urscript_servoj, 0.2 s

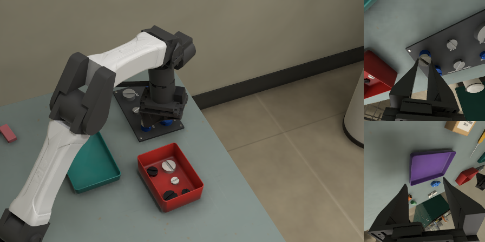R joints 43 -18 133 31 77 30, 231 -64 91, 26 53 -81, -35 83 44, 75. L joints -29 44 62 72 85 -68, 439 540 38, 8 -6 -99, 63 78 0, 24. Camera 38 -350 1120, 33 59 -74, 90 -42 6
servoj([0.7427, -0.3203, 2.3263, 0.5356, 1.3507, 0.5155]) # right
rq_move(0) # right
servoj([-0.5086, 0.7632, 1.0879, 1.2520, 1.4776, -1.1841]) # left
rq_move(173) # left

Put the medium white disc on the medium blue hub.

servoj([-0.5086, 0.7741, 1.0877, 1.2495, 1.4803, -1.1882]) # left
rq_move(186) # left
